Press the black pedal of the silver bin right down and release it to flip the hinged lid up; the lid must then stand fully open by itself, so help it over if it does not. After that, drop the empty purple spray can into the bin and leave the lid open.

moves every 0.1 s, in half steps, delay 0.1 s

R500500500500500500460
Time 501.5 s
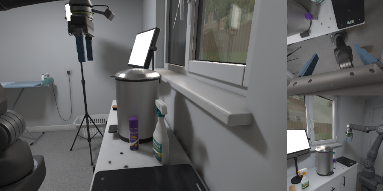C514 R453503390500600500510500401110

R502512513500500500460
R505532531500500497460
R507552549501500494460
R506566561500500493460
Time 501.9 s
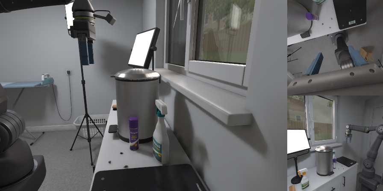C514 R454509396502600500510500401060

R504572568501500492460
R502576569503500490461
R499580572502500489500
R498578570502500489500
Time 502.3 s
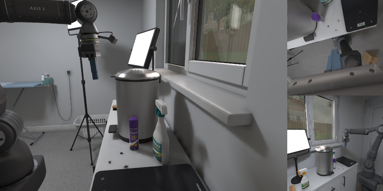C514 R454525410508600500510499401000

R495578569502500486500
R493580566502500486500
R491580567502500486500
R491578567502500486500
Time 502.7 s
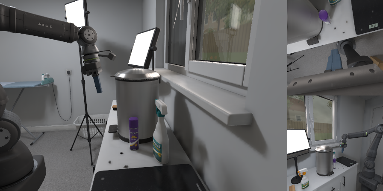C514 R453542425518598501510499401000

R489580568504500485500
R491580567504500485500
R494580568504500485500
R495578569504500485500
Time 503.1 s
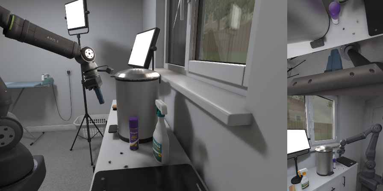C514 R451559439528596502510499400000

R498578570502498486500
R501578570502498486500
R505580570502500489500
R508580568502500489500
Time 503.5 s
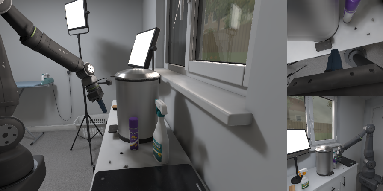C514 R451576454537593503510499400000

R513582567
R512580562
R514572548502500499500
R514564534
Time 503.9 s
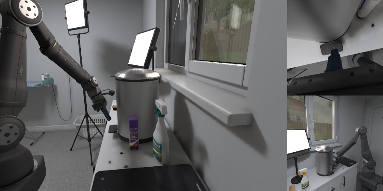C514 R454593466540591503510499400000

R510542518
R505516507
hold
hold
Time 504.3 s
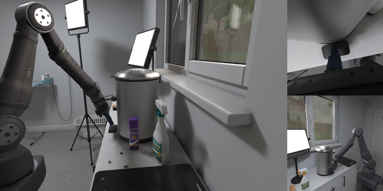C514 R455598469540591504510500400000

R500502500
R500514500
R500524500
R500522500
R500514500
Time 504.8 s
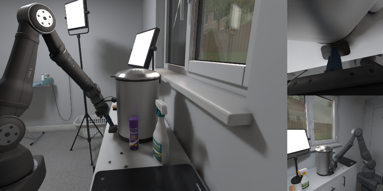C514 R455601469540591504510500400000

R500510500
R500510500
R500512500
R500520500
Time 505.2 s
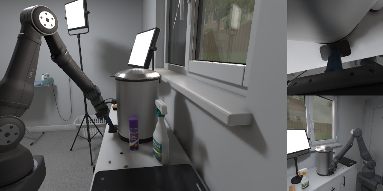C514 R455603469541591504510500400000

R500528500
R500534500
R500534500
R500534500
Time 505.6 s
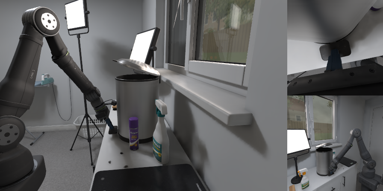C514 R455606469541591504510500400000

R500528500
R500522500
R500518500
R500516500
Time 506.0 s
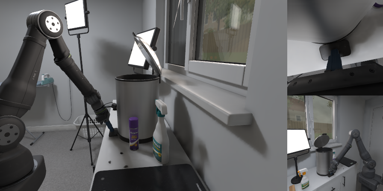C514 R455609469541591504510500400000

hold
hold
hold
R498478501
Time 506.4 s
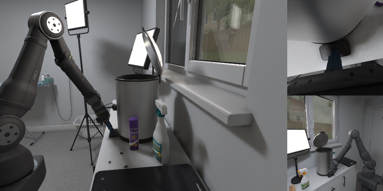C514 R455610469541591504510500400000

R500446500500500500500
R503414500501500492500
R506400501502500482500
R500390500504500471500
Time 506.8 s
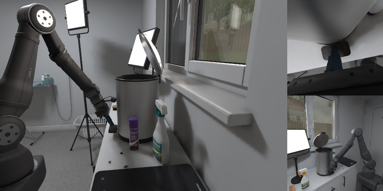C514 R455594469547588505510500401000

R497392500503500466500
R492394499502500462500
R492402499504500461500
R492400499504500461500
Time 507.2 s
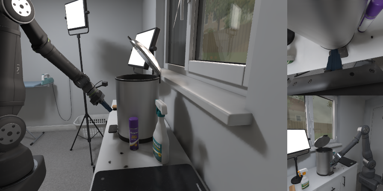C514 R454572468568573507510500401000

R498398501504500461500
R510392503502500462500
R521388502503500466500
R526388502503502476500
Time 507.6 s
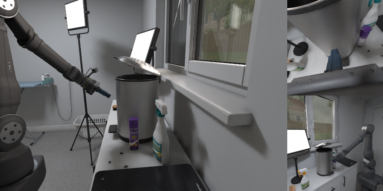C514 R456549469585552509511500401000

R524396503501502487500
R516406501500500493500
R507412500
R507408500
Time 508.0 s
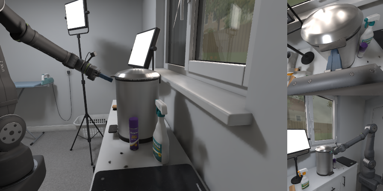C514 R459529469588547509510500401000

R514396502
R524394503
R532392504
R542398505
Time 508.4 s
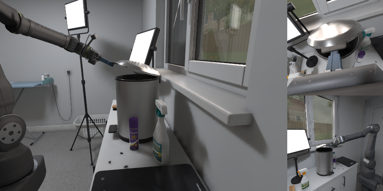C514 R463506470588547509510500401000

R551404506
R561408506
R568410506
R573420507
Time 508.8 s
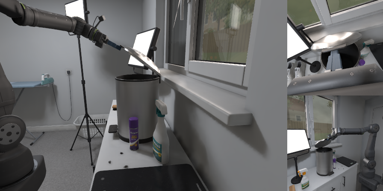C514 R476486471588547509510500401000

R585426509
R589436508
R595442509
R597452510
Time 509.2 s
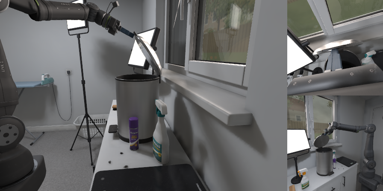C514 R494472473588547509510500401000

R603460511
R605470510
R599482509
R585490509
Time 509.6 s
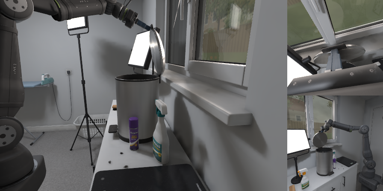C514 R516466475588547509510500401000

R566496507
R547498504
R531500503
R516500501
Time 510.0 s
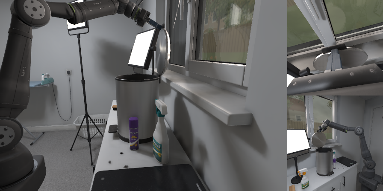C514 R527465476588547509510500401000

hold
hold
hold
R478512489498494504500
R456528475495488506500
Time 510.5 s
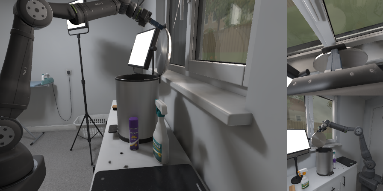C514 R526466475587548510512499401000

R443540454494480509500
R447558445492474513540
R447562435489472515540
R449566438487470516540
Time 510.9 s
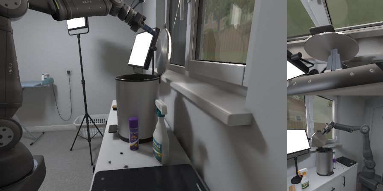C514 R515477464580555521529495404000

R449564438489468515540
R450564440489468515540
R454562444487470516540
R457564445484468516538
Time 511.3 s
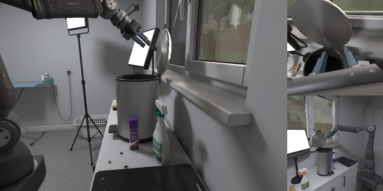C514 R504491451567566533551491414071

R455564446486468515500
R455564446487468516500
R454568449487468516500
R458572451486470515500
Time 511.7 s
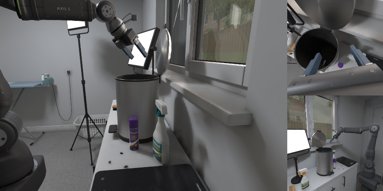C514 R494505440551576541571490430088

R458576451484470516500
R461582452484468516500
R466592458486468515500
R471598462486470515500
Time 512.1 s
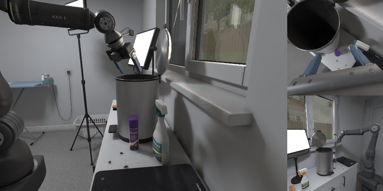C514 R486522430533585542586492449088

R480604468486472515500
R488604476488474514500
R499606484489476512500
R506606488490478510500
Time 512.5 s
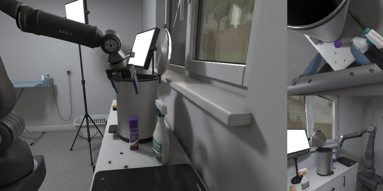C514 R483545425516591539595497468088

R514606495491484509500
R518598505493492505500
R519582509498496501500
R514560510
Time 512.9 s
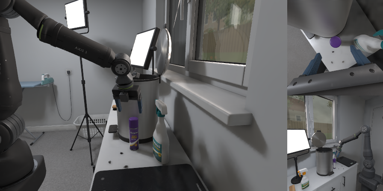C514 R487565425509593536597500476088

R508534504500500500500
R502510503
R500500500
hold
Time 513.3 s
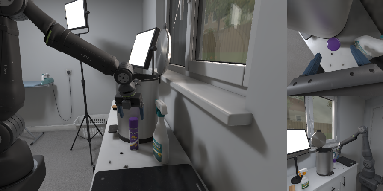C514 R488570426509593536597500476088

R501504502500500500480
R504528512
R506556523
R506574530
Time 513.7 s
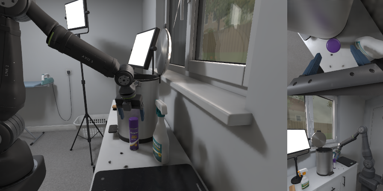C514 R488576428509593536597500476088

R505578531
R506564525
R504548519
R501524509500500500460
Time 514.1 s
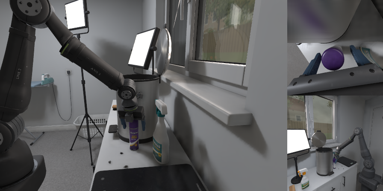C514 R490589434509593536597500476068

R500508503500502500460
R500500500499502498460
R500500500500500500490
R500500500500498500490
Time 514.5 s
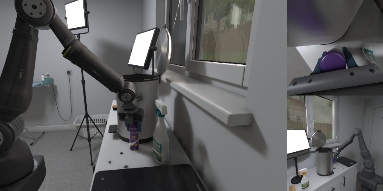C514 R489591434509593536597500475047

R502496499500500500490
R499476498
R500452497
R500432497
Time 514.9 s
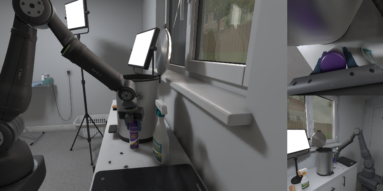C514 R489586434509593536597500475047

R499428496
R499450498
R500482500
hold
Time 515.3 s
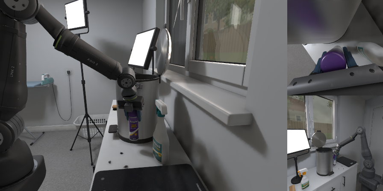C514 R489575433509593536597500475047

R500500500
R499494498
R497464495502504499500
R490432490500508497500
R480410482499510496500
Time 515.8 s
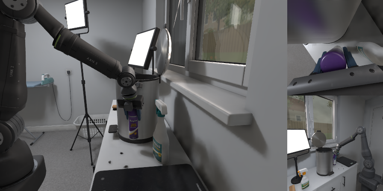C514 R489571433510593536596500473047

R474402477498512497500
R470402472499514498500
R468400471500514497500
R468400476500514497500
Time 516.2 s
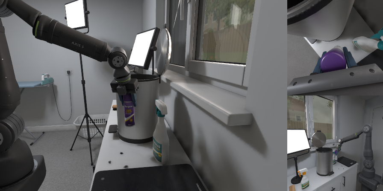C514 R483550427516592534593497464047

R473400482499514498500
R479396488499516498500
R485396496499516498500
R490396507499514498500
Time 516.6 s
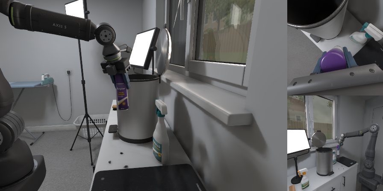C514 R478528424522592532589495454047

R498396518500514500500
R509400530502514499500
R518408543500514500500
R527420559501512502500
